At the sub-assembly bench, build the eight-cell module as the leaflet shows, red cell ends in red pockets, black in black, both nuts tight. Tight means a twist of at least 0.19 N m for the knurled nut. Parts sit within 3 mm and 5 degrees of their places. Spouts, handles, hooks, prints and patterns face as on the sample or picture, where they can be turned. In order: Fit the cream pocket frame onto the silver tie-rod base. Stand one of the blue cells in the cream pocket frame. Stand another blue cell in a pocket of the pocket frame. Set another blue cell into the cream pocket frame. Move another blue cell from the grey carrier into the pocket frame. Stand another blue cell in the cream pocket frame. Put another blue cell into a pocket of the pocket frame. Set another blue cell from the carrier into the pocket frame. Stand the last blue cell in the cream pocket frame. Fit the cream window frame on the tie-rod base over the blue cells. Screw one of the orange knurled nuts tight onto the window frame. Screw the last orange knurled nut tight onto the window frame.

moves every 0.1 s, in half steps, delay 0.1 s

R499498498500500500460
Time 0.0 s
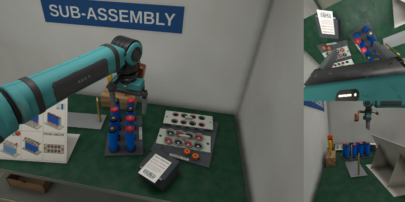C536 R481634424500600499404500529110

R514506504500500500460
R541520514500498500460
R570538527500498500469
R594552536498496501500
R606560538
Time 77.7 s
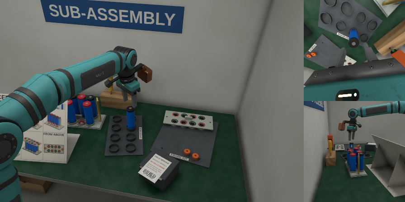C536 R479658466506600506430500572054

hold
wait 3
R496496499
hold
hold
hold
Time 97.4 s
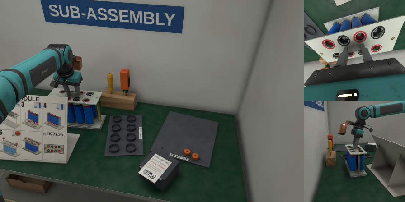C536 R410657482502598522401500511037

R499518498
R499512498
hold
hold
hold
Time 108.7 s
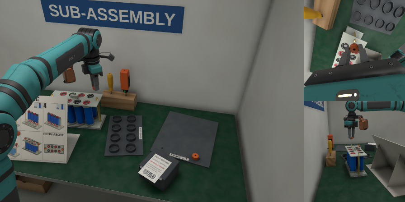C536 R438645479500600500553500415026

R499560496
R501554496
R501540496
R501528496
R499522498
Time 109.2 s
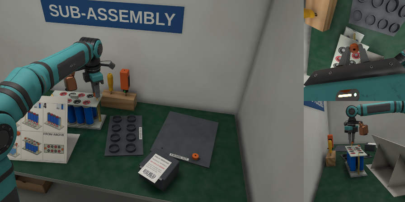C536 R438655478500600500553500415026

R499518498
R499514498
R499506498
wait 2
R499502498500544500500
R500502500500590500500
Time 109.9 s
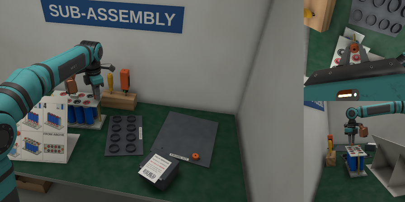C536 R438658478500600500553500415026

R500502500500628500500
R500502500500642500500
R502502499500646500500
R501502497500648500500
R501502497500648500500
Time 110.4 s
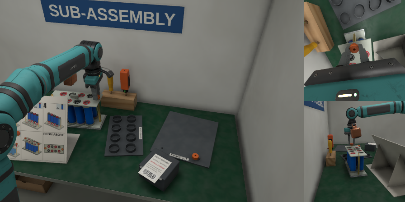C536 R438658478500600500479500402026

R501502497498648501500
R499502498498646501500
R499502498499646503500
R499502498499646503500
R499502498499648503500
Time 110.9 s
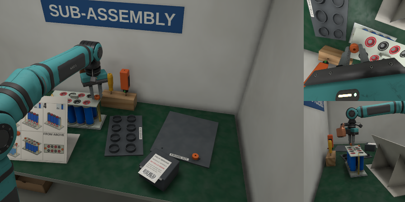C536 R438658479501600500406501466026

R499502496499648503500
R499502496501648502500
R499502496501648502500
R499502496501648502500
R499502498501648502500
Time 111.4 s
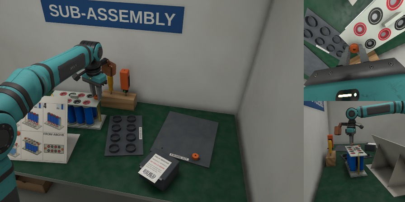C536 R438658479501600500421501562026

R499502498501646502500
R497502499501646502500
R497502499501646502500
R497502499501648502500
R497502499501648502500
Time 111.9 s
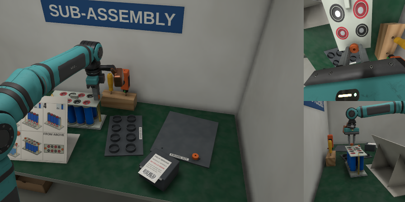C536 R438658478501600500511500599026

R497502499501648502500
R497502499501648502500
R497502499501648502500
R498502501501640502500
R498502501501602502500
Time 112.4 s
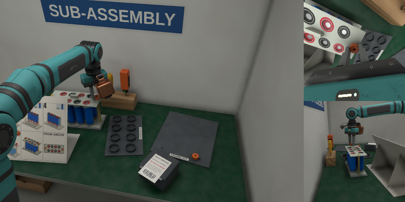C536 R438658478501600500590500543026

R498502501501558502500
hold
hold
hold
hold
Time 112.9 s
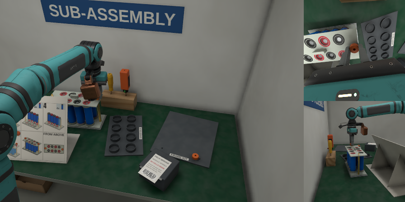C536 R438658478500600500600500499026

R500502500501500502510
R500502500501500502509
hold
hold
R499496496502476499500
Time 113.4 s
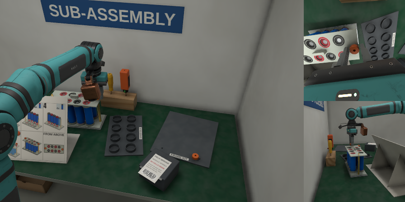C536 R438659479500600500600500499035

R499496498502432499500
R499496498502390499500
R499496498502366499500
R499498498501358497500
R499498498501356497500
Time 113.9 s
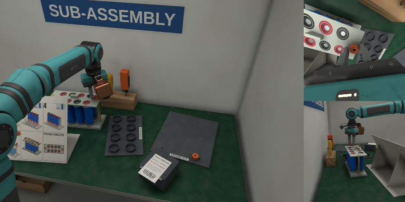C536 R438659478500600500585500553035

R499498498501354497500
R499498498500354500500
R499498498500354500500
R499498498502354499500
R499498498502354499500
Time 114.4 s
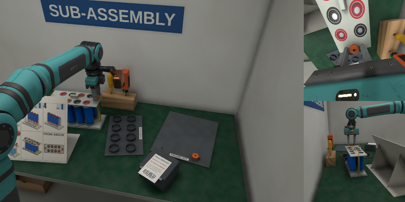C536 R438659478500600500500500600035

R499496498502354499500
R499496498502354499500
R499498498502354499500
R501498497502354499500
R501498497502354499500
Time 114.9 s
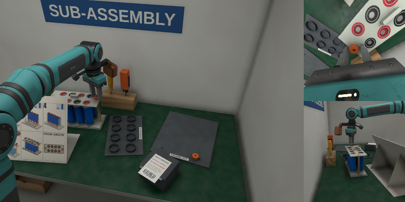C536 R438659479500600500415500552035

R501498497502354499500
R499498498500354500500
R499498498500354500500
R499496498500354500500
R499496498500354500500
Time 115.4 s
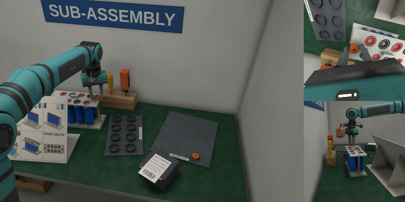C536 R438659478500600500411500455035

R499496498502354499500
R499498498500354500500
R499498498500354500500
R501498497500354500500
R499498498500354500500
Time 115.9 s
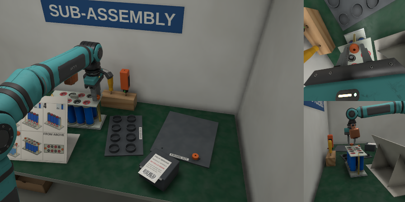C536 R438659478500600500491500400035

R499498498500380500500
R499498498500422500500
hold
hold
R499498498500498500465
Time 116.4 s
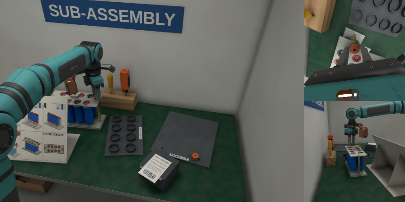C536 R438659478500600500553500415035

hold
hold
hold
R499498498500524500500
R499498498500568500500
R499498498500610500500
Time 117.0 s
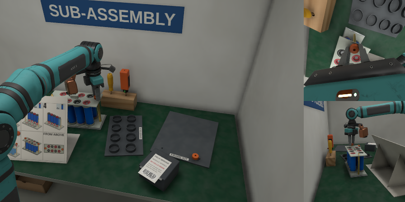C536 R438659478500600500552500414027

R499498498500634500500
R499498498500642500500
R499498498500646500500
R499498498498646501500
R499498498499646503500
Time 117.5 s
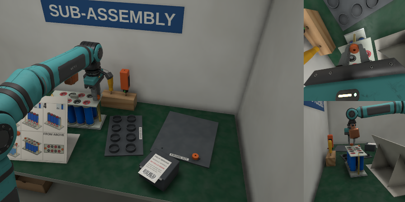C536 R438659478500600500469500405027

R499498498499646503500
R499498498499646503500
R499498498499646503500
R499498498499646503500
R499498498499646503500
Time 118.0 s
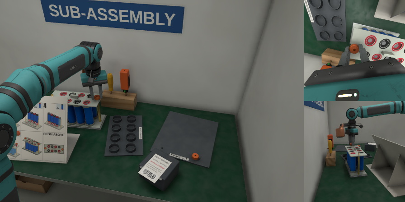C536 R438659479501600500403501476027

R499498498501646502500
R499498498501646502500
R499498498501646502500
R499498498501646502500
R499498498501646504500
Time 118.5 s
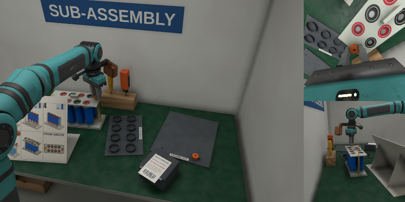C536 R438659478501600500429501570027

R499498498501646502500
R499498498501646502500
R499498498501646502500
R499498498501646502500
R499498498501646502500
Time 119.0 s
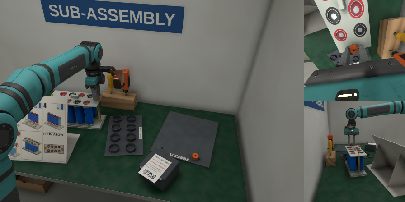C536 R438659478500600499522501598027

R499498498501646502500
R499498498500646500500
R499498498500646500500
R499498498500622500500
R499498498500578500500
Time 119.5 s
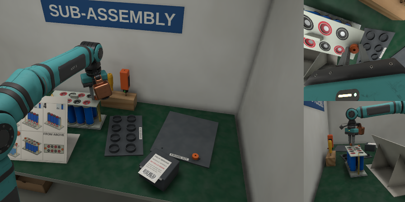C536 R438659478500600499594500533027

hold
hold
hold
hold
R499498498502500499510
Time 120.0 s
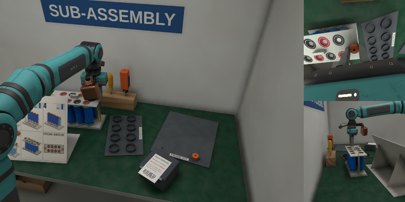C536 R438659478500600500600500499027

R499498498502500499508
hold
R499496498500500500500
R499496498500492500500
R499496498500456500500
R499498498500412500500
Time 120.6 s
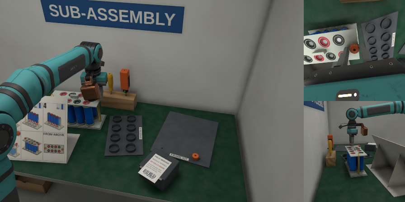C536 R438659478500600500600500500035

R499498498500376500500
R499498498500360500500
R499498498502354499500
R499498498502354499500
R499498498502354499500
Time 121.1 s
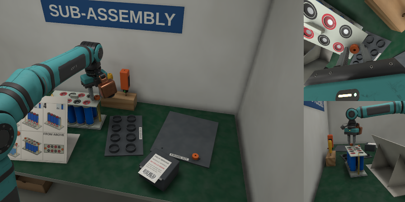C536 R438659478500600500573500569035

R499498498502354499500
R499498498502354499500
R501498497502354499500
R501496497502354499500
R501496497502354499500
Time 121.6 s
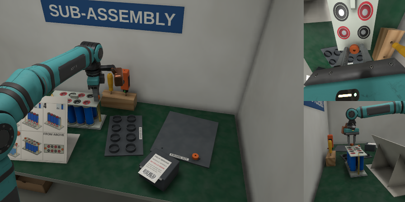C536 R438659478500600500479500598035

R499498498502354499500
R499498498502354499500
R499498498502354499500
R499498498502354499500
R499498498502354499500
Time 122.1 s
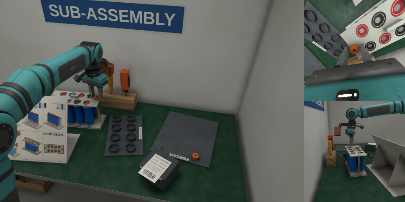C536 R438659478500600500406500534035

R499498498502354499500
R499496498500354500500
R501496497500354500500
R501498497500354500500
R501498497500354500500
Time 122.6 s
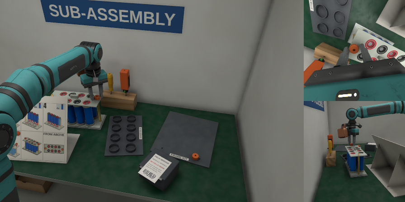C536 R438659478500600500422500438035

R499498498500356500500
R499498498500356500500
R500498500500354500500
R500498500502362499500
R499498498500398500500
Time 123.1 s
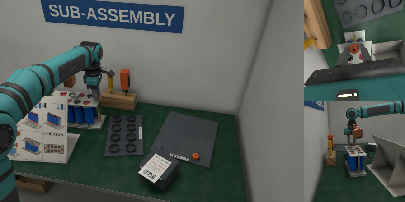C536 R438659478500600500511500401035

hold
hold
R499498498500496500465
hold
hold
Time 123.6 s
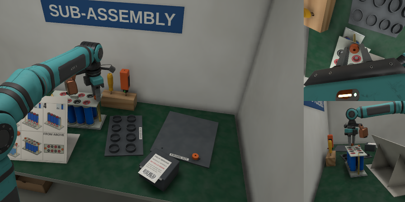C536 R438659478500600500553500415032

hold
R499496498500508500500
R499496498500544500500
R499496498500588500500
R499496498500624500500
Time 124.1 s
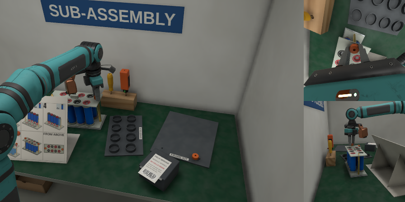C536 R438659478500600500543500410027

R499496498500640500500
R499496498500644500500
R499496498500646500500
R499496498500646500500
R499496498498646501500
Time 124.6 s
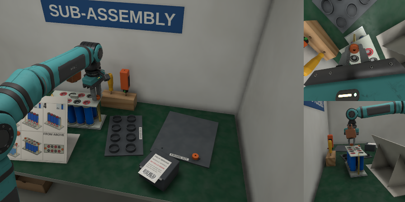C536 R438659479500600500451500413027

R499496498499646503500
R499496498499646503500
R499496498499646503500
R499496498499646503500
R499496498499646503500
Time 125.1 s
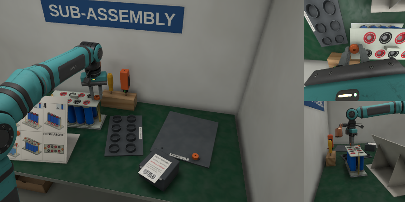C536 R438659479501600500400501496027

R499496496501646502500
R499496496501646502500
R499496496501646504500
R499496498501646504500
R499496498501646504500
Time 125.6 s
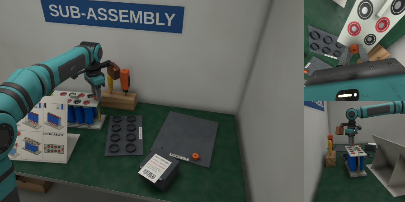C536 R438659478501600500444501583027

R499496498501646502500
R497496499501646502500
R497496499501646502500
R497496499501646502500
R497496499501646502500
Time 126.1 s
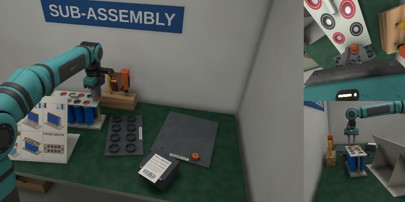C536 R438659478501600499541500591027

R499496498503646501500
R499496498503646501500
R499496498503638501500
R499496498500600500500
R499496498500556500500
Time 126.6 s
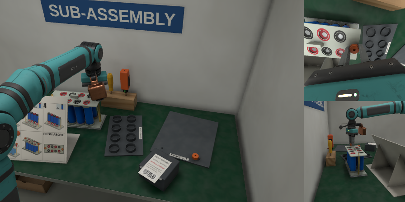C536 R438659478500600500599500515027

hold
hold
hold
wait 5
R500494500500500500510
R500494500500500500509
